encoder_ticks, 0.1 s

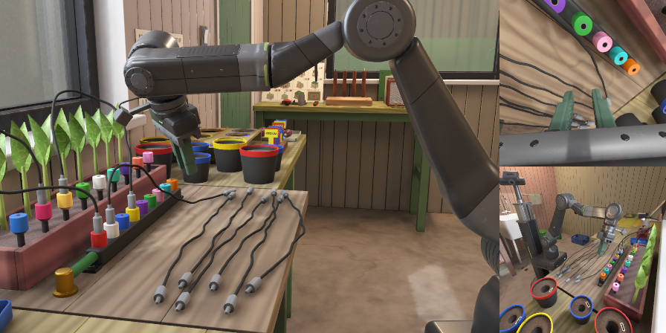R joints 8 43 50 -22 95 -39, 621 -226 107, -18 -35 -92, 53 -82 20, 24. Torso joints 227. Base. Camera 522 716 314, -2 -98 -22, -100 2 0
2142,2537,2613,1801,3129,1600,24,227,0,0,2048

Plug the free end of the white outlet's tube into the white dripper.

2159,2585,2591,1706,3174,1470,24,227,0,0,2048
